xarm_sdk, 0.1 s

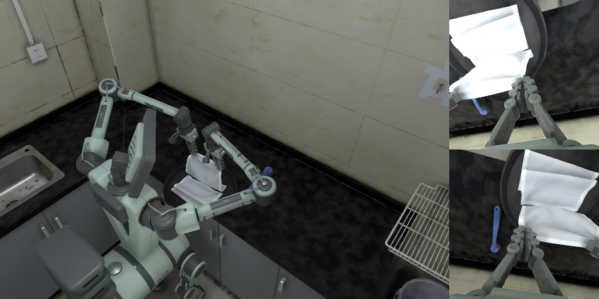R 505 -76 888, 19 0 -98, 0 100 0, 3. L 505 89 887, 19 0 -98, 0 100 0, 3. Camera -326 -827 2027, 56 48 -68, 65 -76 -1
right.set_servo_cartesian([505.1, -76.3, 888.2, -179.8, 10.7, -179.8])
right.set_gripper_position(20)
left.set_servo_cartesian([504.6, 88.6, 887.0, -180.0, 11.0, -179.9])
left.set_gripper_position(19)

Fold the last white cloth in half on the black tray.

right.set_servo_cartesian([474.4, -76.9, 860.2, -179.8, 6.0, -179.8])
right.set_gripper_position(32)
left.set_servo_cartesian([474.2, 89.0, 859.0, -180.0, 6.2, -179.9])
left.set_gripper_position(0)
